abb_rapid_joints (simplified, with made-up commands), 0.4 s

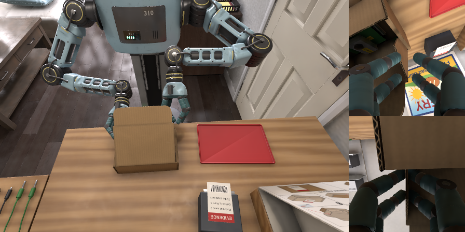R joints 28 39 -77 121 -47 -78 2, 488 -100 911, 99 -2 -14, 2 100 3, 0, tips 19 -7 130, 19 7 130, -19 6 130, -19 -8 130. L joints 71 48 -86 139 27 -91 -27, 454 116 959, 72 -1 -69, 29 91 30, 16, tips 18 16 131, 19 -16 131, -19 -16 131, -19 16 131. Torso joints 684. Base. Camera 836 86 1478, -61 4 -79, 6 100 0
T_ROB_R: MoveAbsJ [28.2,39.3,-77.5,121.1,-46.6,-77.8,1.7], v10, fine, tool0;
T_ROB_R: g_MoveTo 0.0;
T_ROB_R: Set_thumb [18.7,-6.8,130.2];
T_ROB_R: Set_index [18.6,6.8,130.4];
T_ROB_R: Set_middle [-18.6,6.2,130.1];
T_ROB_R: Set_ring [-18.6,-7.6,130.1];
T_ROB_L: MoveAbsJ [70.8,48.3,-86.4,138.5,27.0,-90.8,-26.7], v10, fine, tool0;
T_ROB_L: g_MoveTo 15.9;
T_ROB_L: Set_thumb [18.4,16.4,131.1];
T_ROB_L: Set_index [18.6,-15.8,130.8];
T_ROB_L: Set_middle [-18.6,-15.5,130.7];
T_ROB_L: Set_ring [-18.6,16.0,131.0];
Set_torso [684.3];
Set_base [0.0,0.0,0.0];

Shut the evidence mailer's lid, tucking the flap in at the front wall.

T_ROB_R: MoveAbsJ [28.2,39.2,-77.4,120.9,-46.6,-77.7,1.8], v10, fine, tool0;
T_ROB_R: Set_thumb [18.8,5.3,124.1];
T_ROB_R: Set_index [18.6,-10.3,121.4];
T_ROB_R: Set_middle [-18.6,-10.2,121.1];
T_ROB_R: Set_ring [-18.6,8.3,121.7];
T_ROB_L: MoveAbsJ [88.2,39.6,-76.2,128.4,71.3,-99.0,-71.8], v200, fine, tool0;
T_ROB_L: Set_thumb [18.4,17.0,131.1];
T_ROB_L: Set_index [18.6,-16.3,130.8];
T_ROB_L: Set_middle [-18.6,-16.0,130.7];
T_ROB_L: Set_ring [-18.6,16.0,130.6];
Set_base [0.1,0.0,0.0];
